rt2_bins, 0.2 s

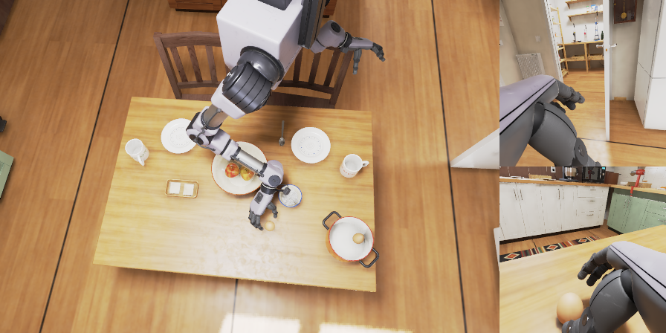R 195 -387 62, 46 -28 -84, -40 -91 9, 61, tips 15 9 125, 24 85 125, 5 85 125, -14 85 122, -36 85 109. L 264 339 255, 55 -17 -82, -59 -77 -23, 96, tips 15 12 123, 26 -105 124, 5 -106 125, -16 -106 122, -40 -102 103. Base. Camera 309 -620 1458, -20 27 -94, 87 49 -4

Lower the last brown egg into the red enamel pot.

0 134 124 115 128 128 128 92 128 128 128 128 128 128 128 128 128 128 128 128 128 128 128 128 128 128 128 128 128 0 128 128 128 128 128 128 128 128 128 128 128 128 128 128 128 128 128 128
